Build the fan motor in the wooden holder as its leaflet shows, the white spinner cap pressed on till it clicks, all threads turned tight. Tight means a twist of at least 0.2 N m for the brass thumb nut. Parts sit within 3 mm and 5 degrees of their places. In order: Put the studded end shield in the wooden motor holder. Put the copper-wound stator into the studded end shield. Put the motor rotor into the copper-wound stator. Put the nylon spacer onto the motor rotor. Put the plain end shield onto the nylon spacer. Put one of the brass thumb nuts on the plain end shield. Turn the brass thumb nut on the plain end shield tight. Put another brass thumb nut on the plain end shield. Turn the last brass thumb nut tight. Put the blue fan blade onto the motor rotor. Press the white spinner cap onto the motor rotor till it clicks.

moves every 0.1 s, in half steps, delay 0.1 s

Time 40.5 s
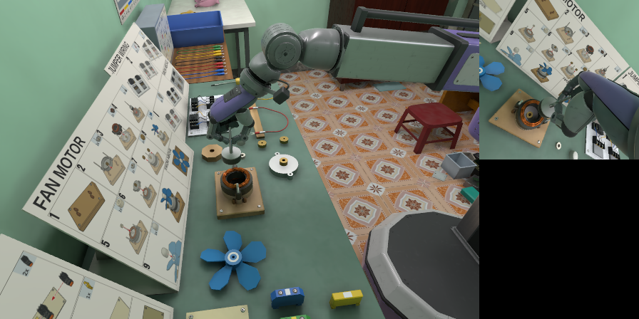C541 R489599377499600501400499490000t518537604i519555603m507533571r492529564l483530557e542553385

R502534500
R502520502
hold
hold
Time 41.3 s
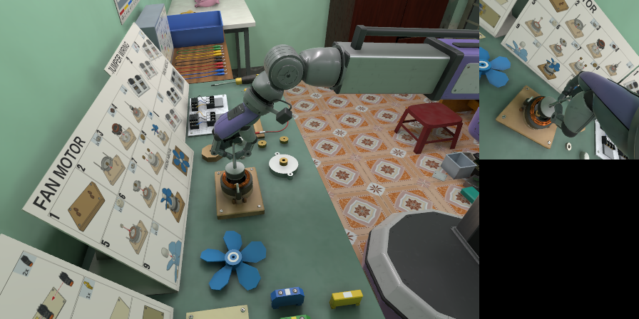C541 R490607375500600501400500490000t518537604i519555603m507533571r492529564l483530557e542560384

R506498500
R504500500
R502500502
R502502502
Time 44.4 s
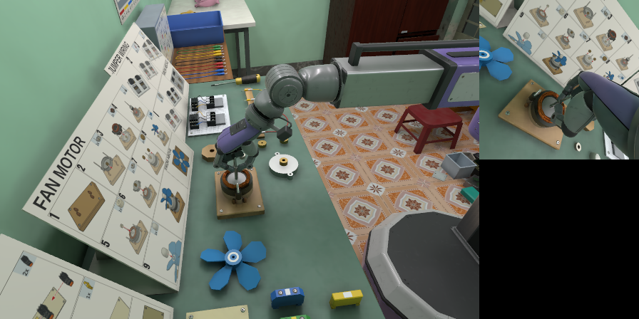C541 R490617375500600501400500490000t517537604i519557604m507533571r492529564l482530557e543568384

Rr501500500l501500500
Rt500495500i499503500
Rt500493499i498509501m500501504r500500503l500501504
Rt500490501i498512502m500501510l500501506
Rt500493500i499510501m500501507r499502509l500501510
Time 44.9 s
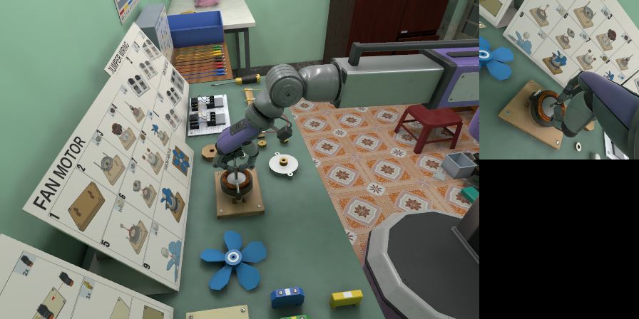C541 R490617375500600501400500490000t518532604i519560604m507533571r492529565l482530557e543568384

Rt500497500i500505500m499502509l500501506
Ri500501500m499502507r500501504
R502492502m500502507r500501503l500501502
R502474502m500501503r500501503l500501502
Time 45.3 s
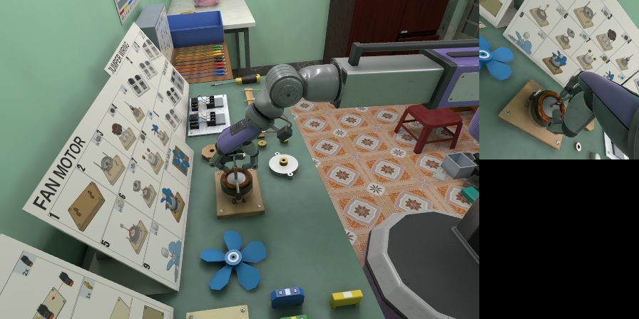C541 R490617375500600501400500490012t518526604i518570605m506535582r492530574l482532566e543568384

R502450502m500501503l500501503
R502426500r500501503l500500504
R502420500
R500432502l500500501
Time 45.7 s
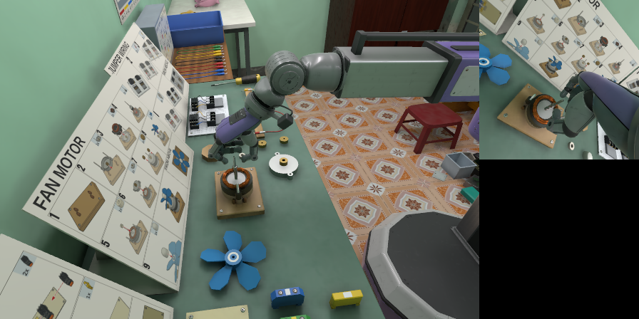C541 R491608375500600501400500490012t517526604i518569606m506536586r492531577l482532569e543561384

R500454502l501500501
R502478502
hold
hold
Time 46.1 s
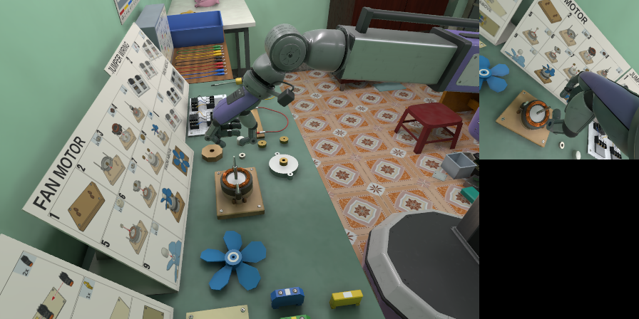C541 R490598375500600501400500490012t517526604i518569606m506536587r492532578l482532570e543552384

hold
Ri500501501
Rt501496506i499507507m499504505
Rt502485513i499518513m498518524
Rt500474517i502527513m498540535
Rt497469512i505524507m499559529
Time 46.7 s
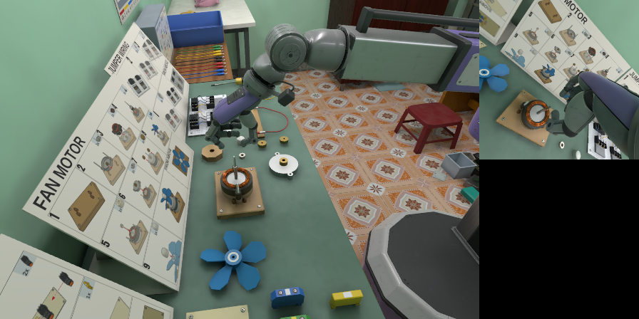C541 R491598375500600501400500490022t518522610i517577613m505540594r492532579l482532571e543552384

Rt498478505m502546515
Rt499487501i505508499m502531502
Rm502515499
hold
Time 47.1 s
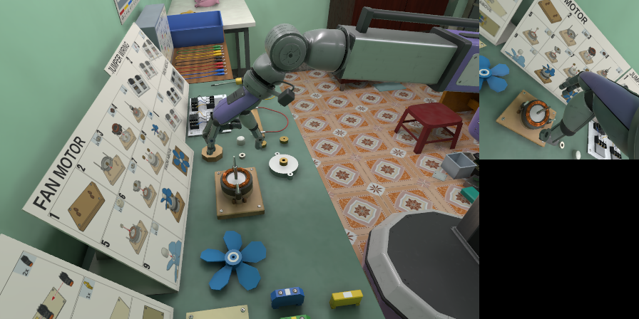C541 R491598375500600501400500490092t517492622i522601620m506597624r492532579l482532571e543552384

R502496504t498504500i501498501m500497500
R502494510t498508500i500495502m500490500
R502492516500498500500t498512500i500492502m500488500
R502490518t499511500i500490503m500489500
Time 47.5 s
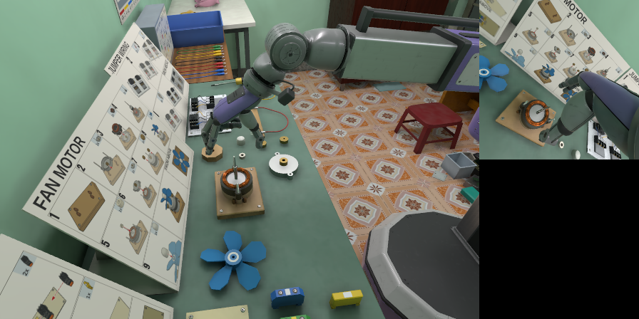C541 R491598376500600501400500490092t516493622i524601620m506599623r492532579l482532571e543552385

R502490522t500511500i500490502m500490500
R505494532500498500500t500511500m500489500
R505498542500496500500t500510500i500492501m500489500
R507500548t500507500i500491501m500489500
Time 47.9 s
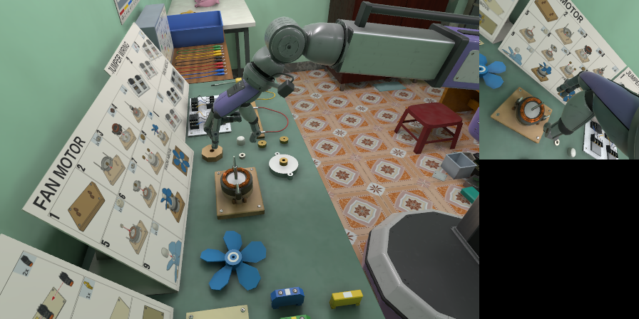C541 R491597380500600501401500489066t515507622i524590623m506586623r492532579l482532571e543551389

R507502548500496500500t500506500i500489500m500489500
R507508548t500505500i500489500m500494500
R505516550500496500500t500506500m500494500
R505518550t500506500
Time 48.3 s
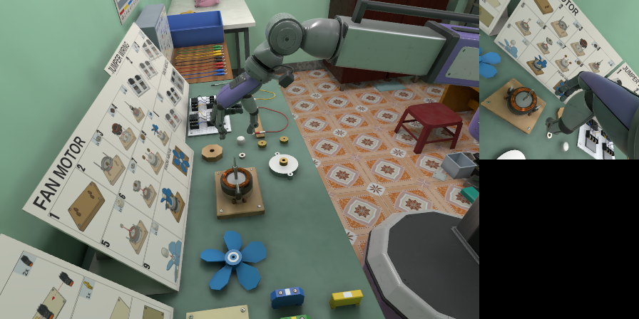C541 R492597390500600501401500486045t515516622i524578623m506573623r492532579l482532571e544552397

R505520546500496500500t500507500i500495500
R505526542t500498499m500498499r500500499
R505532538500498500500t500504498i500492499m500496498r500499497l500500498
R505534538500498500500t500502500i500498500m500501500r500500499l500501500
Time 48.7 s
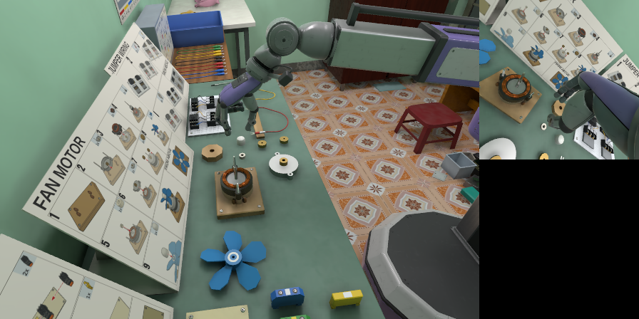C541 R492602399500600500401500484034t515522622i524572623m506570623r492532579l482532571e544556406

R505534536t500502500i500499500m500500501
R505536528500498500500t500504500i500499500m500499500r500499499l501500500
R504538522500498500500t500500501i500501500m500501500r499500500l500500501
R502536520t500502500
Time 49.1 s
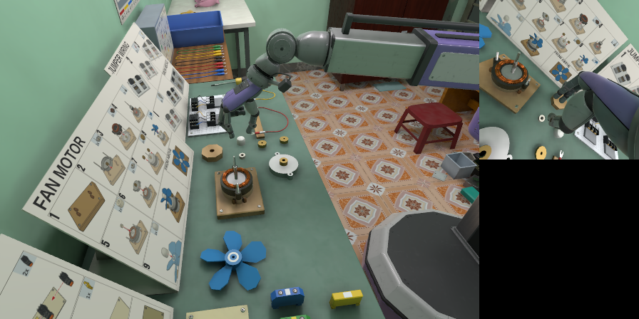C541 R493610406500600500402500482031t515523622i524569623m506569623r492532578l482533570e545563412

R502542516500498500500
R502554510t500501500
R502556504
R502548502
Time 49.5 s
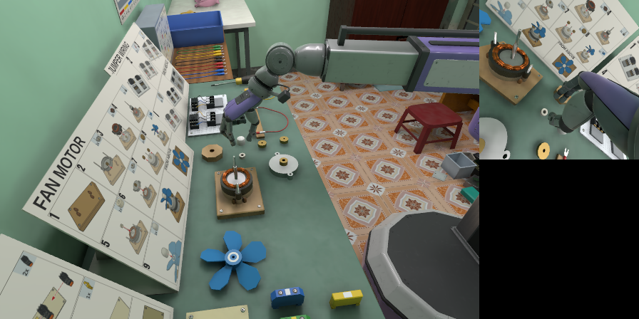C541 R493620409500600500402500481030t515525622i524570623m506570623r491532578l481532570e545571415

R502534502
hold
hold
R502498500
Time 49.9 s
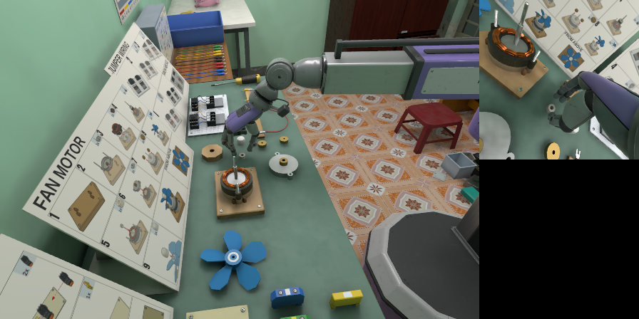C541 R493628409500600500402500481030t515525622i524570623m506570623r491532578l481532570e545577415

hold
hold
R502502500
R502506502
R502508502
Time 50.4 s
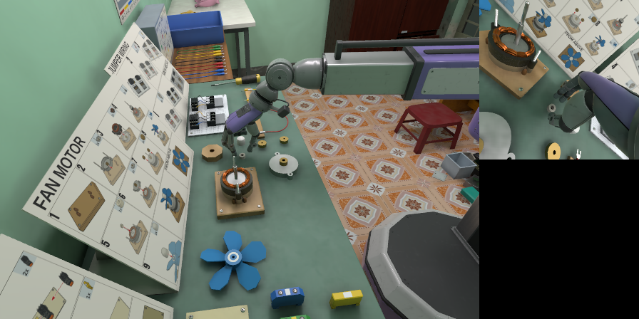C541 R493628409500600500402500481030t515525622i524570623m506570623r491532578l481532570e545577415

R502508502
R500506500
R500506500
R502506500
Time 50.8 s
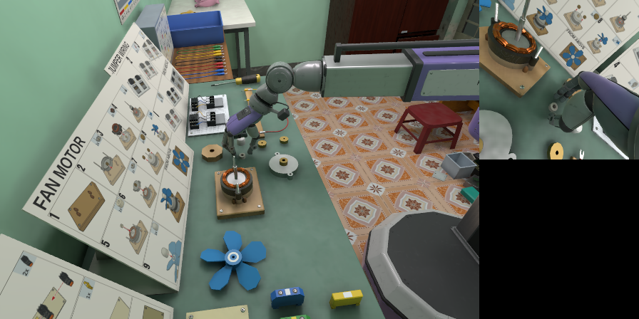C541 R493630409500600500402500481030t515525622i524570623m506570623r491532578l481532570e545579415

R502506500
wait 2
R502500502t500501500i500499500
Rt500505500i500496500m500496500
Ri500495500
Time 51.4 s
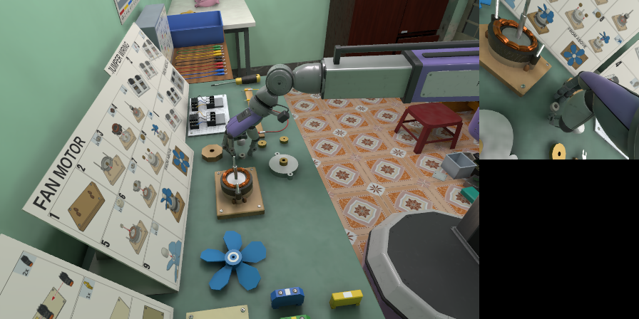C541 R493631409500600500402500481030t515525622i524570623m506570623r491532578l481532570e545581415

Rt500505500i500495500m500496500
Rt500505500i500495500m500496500
Rt500505500i500495499m500496500
Rt500505500i500495499m500496500
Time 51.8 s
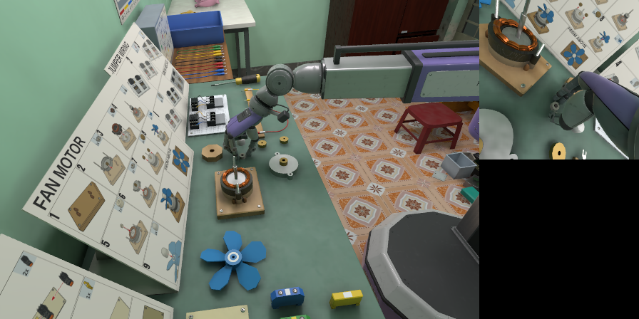C541 R493631409500600500402500481020t515530622i524564623m506566623r491532578l481532570e545581415

Rt500505499i500496499m500496500
Rt500503499i500501500m500496500
Rt500500499i500504500m500496500
Rt500501500i500503501m500499500
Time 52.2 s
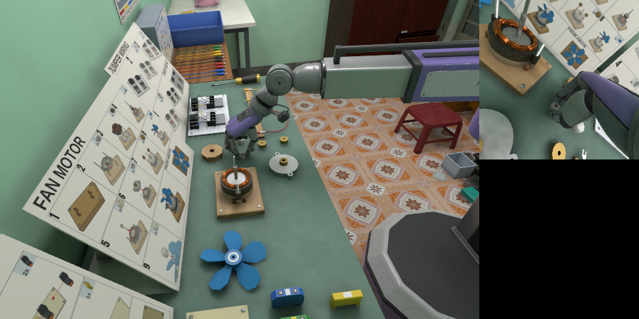C541 R493631409500600500402500481013t515533622i524561622m506561623r491532578l481532570e545580415

Rt500505498i499500500m500499499r500499499l501500500
Rt501510497i499496499m500497498r501499496l502499496
Rt500508497i499497499
Rt500504499m500497499r500499496
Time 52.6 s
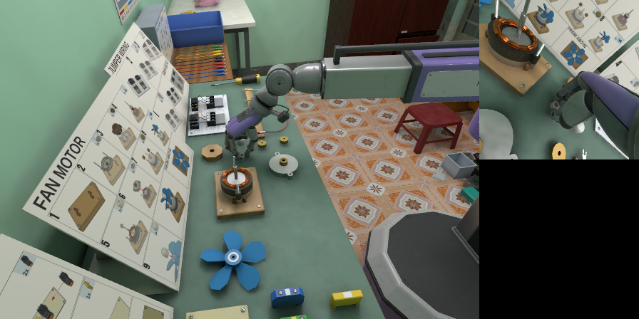C541 R493632409500600500402500481012t516535621i523562623m506561623r491531577l482532569e545581415

Rt500505499m500497499r500499496l501499496
Rt500506498i500497499m500496498r500499496
Ri500497500r500499496l501500496
Rr500499496l501500496
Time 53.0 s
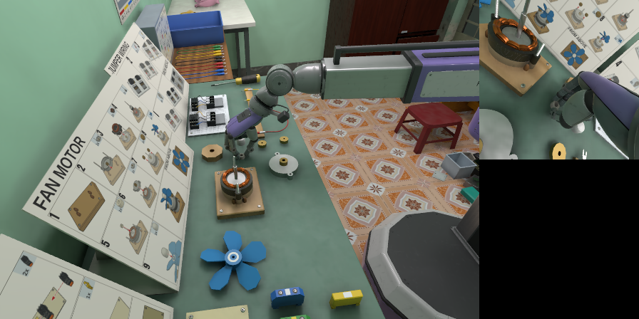C541 R493632409500600500402500481011t516535621i523562622m506560623r492530573l483531564e545581415

Rr500499496
R502492500r500499496l501500497
R502480500r500499496l501500498
R502464500
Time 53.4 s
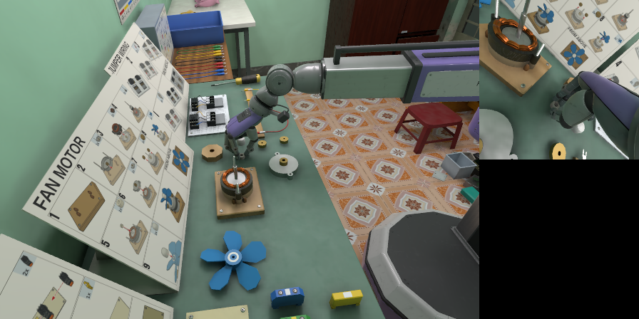C541 R493631409500600500402500481011t516535621i524562623m506560622r492529569l483531560e545580415

R500440502
R500424494r500500497
R500412478500502500500
R499414456500504500500l500501500
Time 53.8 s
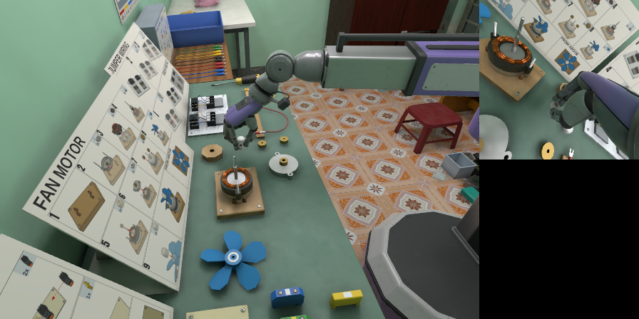C541 R493620409500600500402500481011t516535621i524562623m506560622r492528566l483530558e545571415

R497422436500506500500r500501498
R494434420500506500500t500508498i499497499m499496499
R494442412500506500500t500509497i499496499m499495498r500501498l501500500
R494452410500506500500
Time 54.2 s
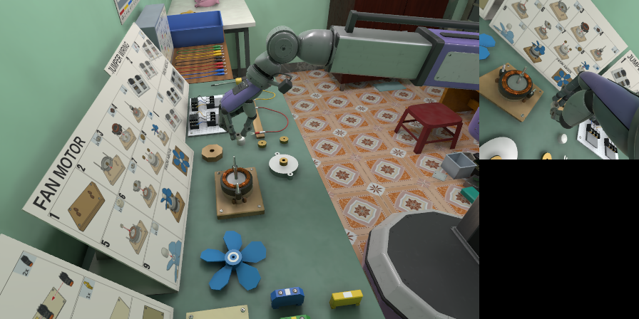C541 R492605397500600501401500485011t516535621i524562623m506560622r492529565l483531557e544558404

R496468410498506500500t500510497i500494499m500494498
R496482420498506500500
R497500444
R499508468i498492498r499500498
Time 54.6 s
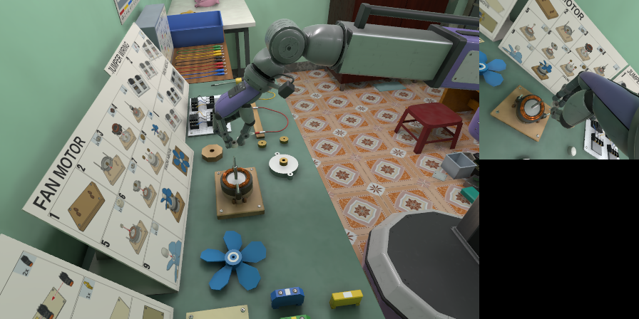C541 R491598379500600500401500489009t515536621i524562623m506558622r492529564l483531557e543552387

R502506488t500509497i498494498m500497499
R502500498500500502500t500507498i499495499m500498500
Rt501507498i499495499
Rr500500499l500500501
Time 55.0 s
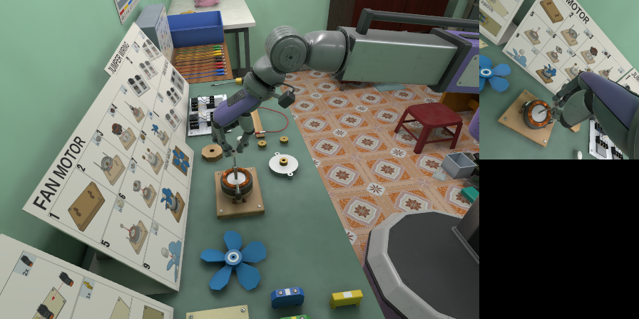C541 R491599374500600500401500490009t515536622i524562623m506558622r492529564l483531557e543553383

hold
R502500504
hold
R500500504
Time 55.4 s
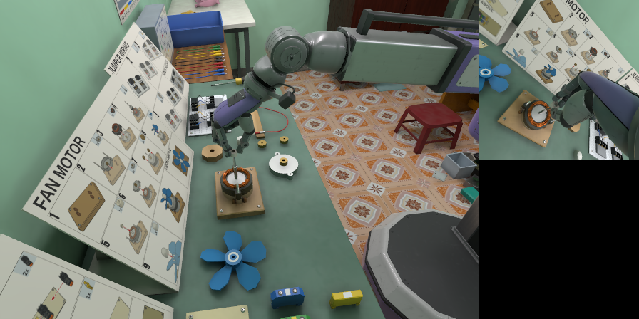C541 R491599374500600500401500490009t515535622i524561623m506558623r492529564l483531557e543553383

R500502504
R502504502
R502508502
R502508502
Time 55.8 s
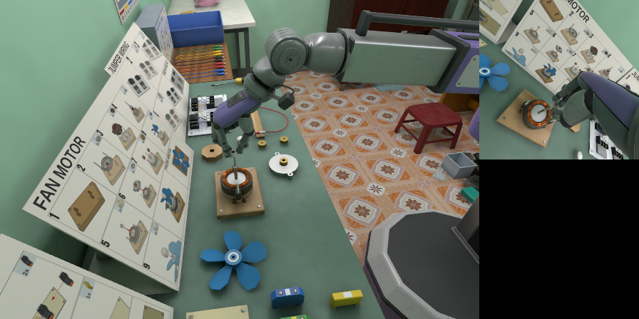C541 R491600375500600500401500490009t515535622i524561623m506558623r492529564l483531557e543554384

R502510502
R502510502
R502510502
R502510502
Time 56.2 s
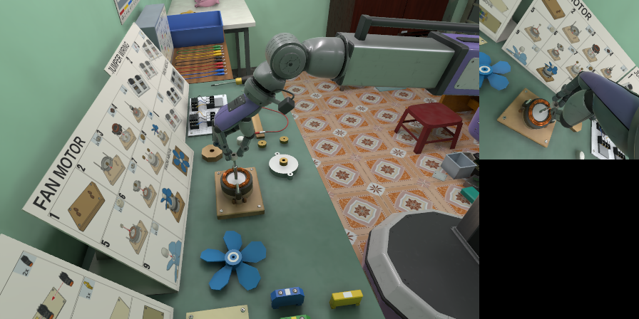C541 R491602375500600500401500490009t515535622i524561623m506558623r492529564l483531557e543556384

R502510500
R502508500
R502508502
R502508502
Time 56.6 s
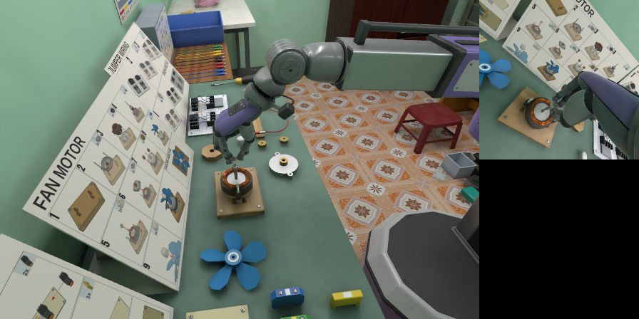C541 R491605375500600500401500490009t515535622i524561623m506558623r492529564l483531557e543558384

R502510502
R502510502
R500510502
R500510502
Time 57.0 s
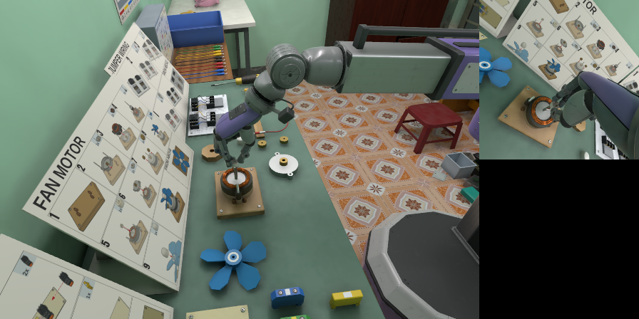C541 R491607375500600500401500490009t515535622i524561623m506558623r492529564l483531557e543560384

R502510500t502507498m500496498l501500501
R502498502t503508497i499495499
Rt503509497i499494499
Rl501500500
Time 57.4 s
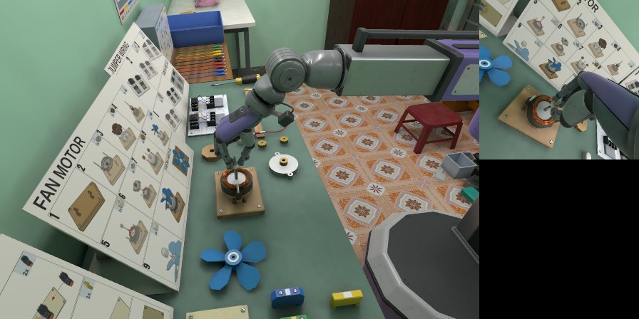C541 R491608375500600500401500490009t515535622i524561623m506558622r492529564l483531557e543561384

Rt501510497
hold
hold
R502496500
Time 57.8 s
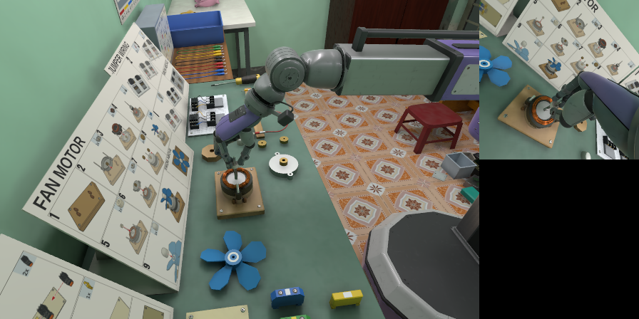C541 R491608375500600500401500490009t516535622i524561623m506557622r492529564l483531557e543561384

hold
R502496500
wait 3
R502500502
R500504502
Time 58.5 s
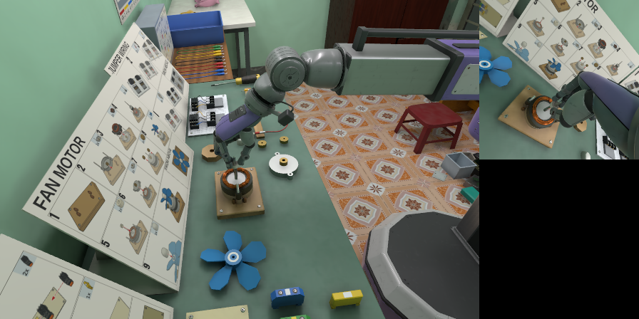C541 R491608374500600500401500490009t516535622i524561623m506557622r492529564l483531557e543561384

R500506502
R502508502
R502508502
R502508502
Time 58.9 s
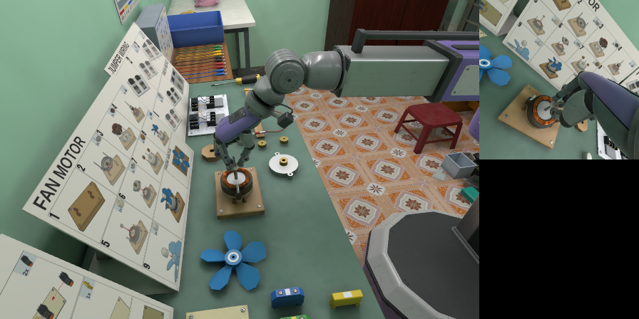C541 R491610375500600500401500490009t516535622i524561623m506557622r492529564l483531557e543562384

R502508502
R502510502
R502510500
R502508500
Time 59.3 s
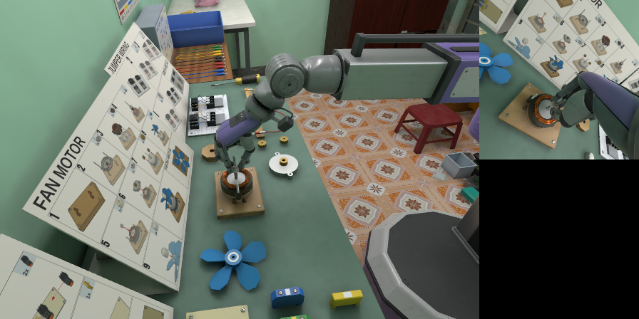C541 R491612375500600500401500490009t516535622i524561623m506557622r492529564l483531557e543564384

R502508502
R500508502i498493498m500498499
R500508502
R502508502
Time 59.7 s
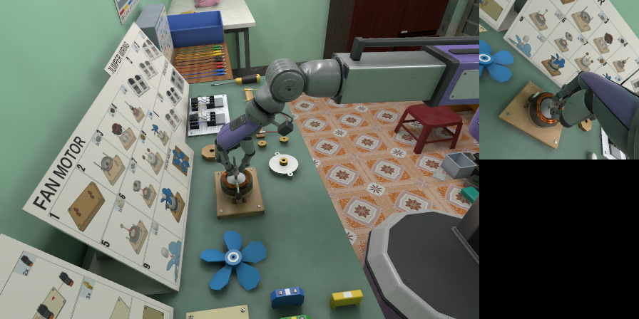C541 R491614375500600500401500490009t516535622i524561623m506557622r492529564l483531557e543566384

R502510502
R502510502
R502508500
R502508500
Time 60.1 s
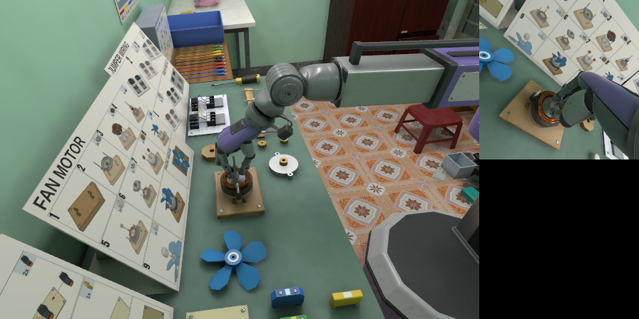C541 R491616375500600500401500490009t516535622i523562623m506557622r492529564l483531557e543568384

R500508502t500509497
R500510502
R502506502
R502498502t500511496
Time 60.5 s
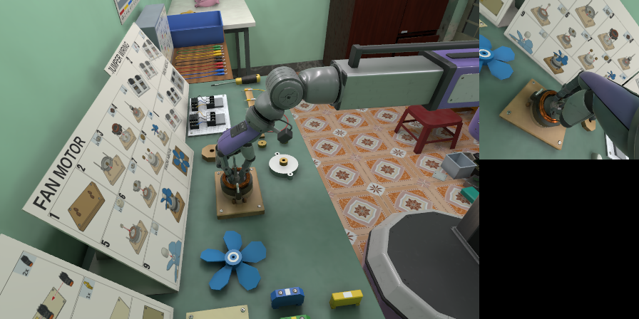C541 R491618375500600500401500490009t516535622i523562623m506557622r492529564l483531557e543569384

hold
hold
Ri499492498
hold
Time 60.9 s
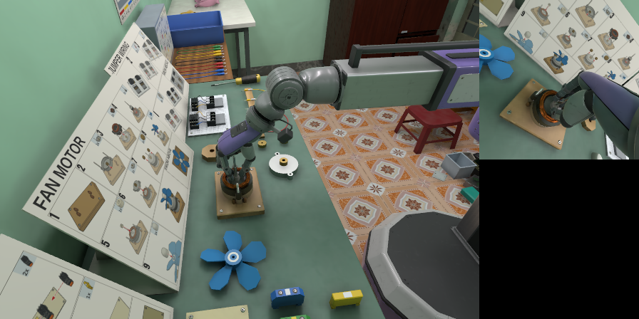C541 R491618375500600500401500490009t515536622i523562623m506558622r492529564l483531557e543569384

hold
R500498502t501505498i499496499m500499499
Rt501500500i499500500m500499500r500500499
Rt500499500i500501500m500501500r500500501
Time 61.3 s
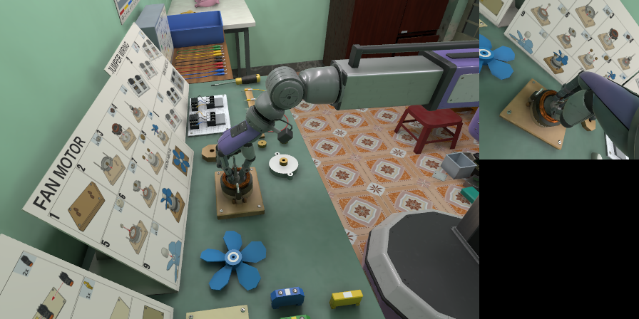C541 R491618375500600500401500490009t515536622i524562623m506558622r492529564l483531557e543569384

Ri500501500r499500500
Rt499499500i500501500m500502500r499500500
Ri500501500m500502500r500500499
Rt500498500i500503500m500502500
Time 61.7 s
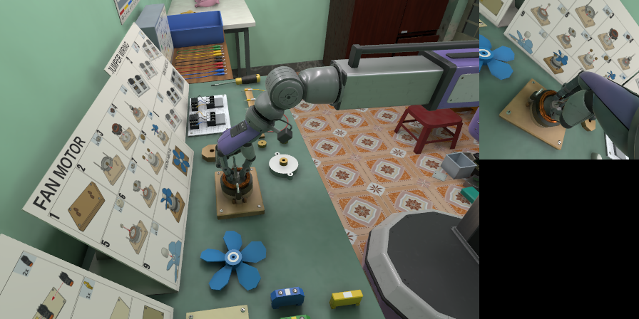C541 R491618375500600500401500490012t515534622i524563623m506559622r492529565l483531557e543569384

Rt500498500i500502500m500502500
Rt500498500i500501500
Rt500498500i500499500
R502488500i500498500
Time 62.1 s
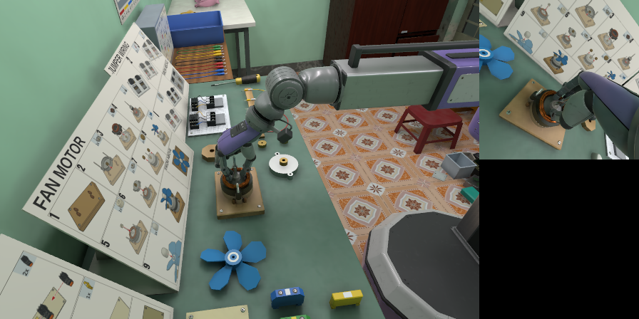C541 R491618375500600500401500490016t515533622i524566623m506561622r493529565l483531557e543569384

R502472500i500497500
R502448502m500501500r500500501l500500501
R502424502t500499500i500499500m500502500r499500503l500500502
R512412510500498500500t500496500i500504500m500505501r499501509l499500508
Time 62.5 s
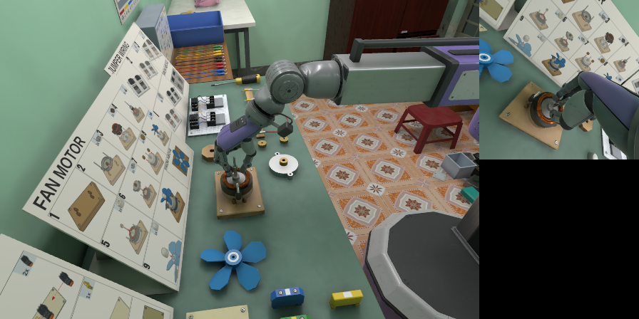C541 R491613375500600501401500490016t515531622i524563623m506562622r493529565l483531557e543565384

R530416521500496500500t500493500i500508500m500508501l500499508
R553444537500492500500t500490500i500511500m500511500r500501506l500501509
R571482551500488498500t500489500i500512500m500512500r500501503
R581516558498484498500t500489500i500512500m500512500r500501503l500502504
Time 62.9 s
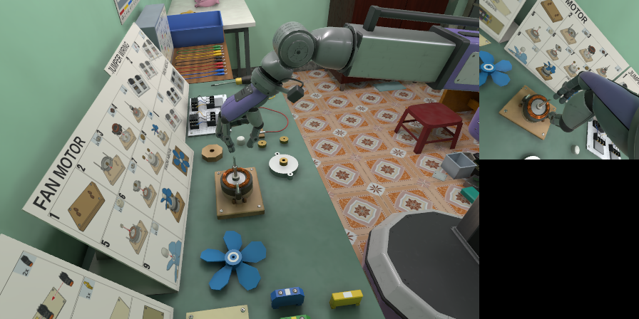C541 R496597378499600501401499487030t515525622i524570623m506570623r492530574l482530565e548552388

R581538558498486500500t500488500i500511500m500511500r499501503
R577554553500486500500t500488500i500511500m500511500l500501502
R571562549500488498500t500488500i500511499m500511500l500501502
R557568541500490498500t500488500i500511499m500512500
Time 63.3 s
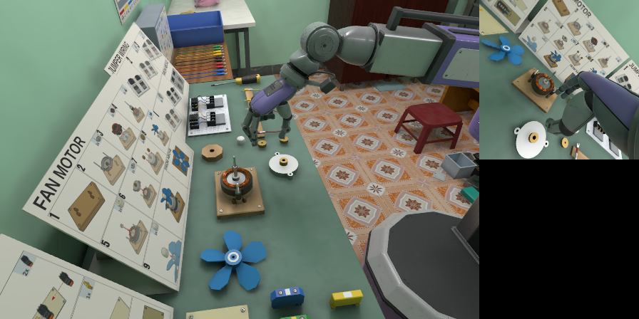C541 R512604390499600500403499477058t515511622i524584623m506584623r491531577l482532569e564558400

R539572529500494498500t500489500i500510498m500511500
R520566516l500500501
R508552508
R502532502l500500501
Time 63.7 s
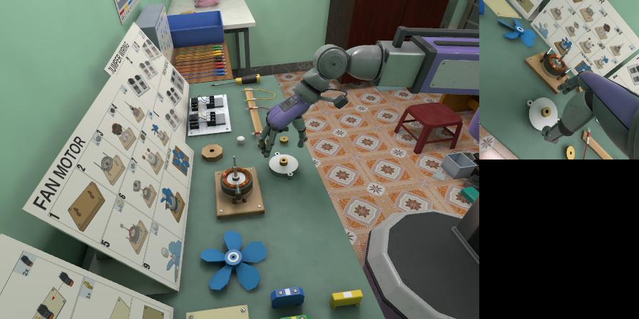C541 R521619396500600500404500472083t515498622i524596621m506597623r491531578l482532570e572570406

R502512500500498500500
hold
R502498500
hold
